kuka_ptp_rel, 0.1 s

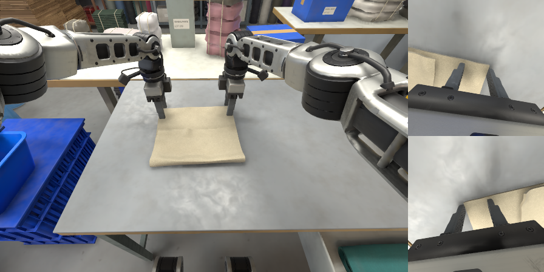R joints 86 -1 -106 24 -74 81 -69, 604 -87 759, -4 4 -100, -100 -5 4, 48. L joints 93 12 -118 45 -65 73 -59, 589 143 759, -3 -4 -100, 100 6 -4, 48. Torso joints 288. Base. Head 0 49. Camera 118 0 1158, 66 0 -75, 0 -100 0

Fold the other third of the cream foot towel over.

R: PTP_REL {A1 0.00, A2 0.06, A3 -0.01, A4 0.21, A5 -0.02, A6 -0.06, A7 0.15}
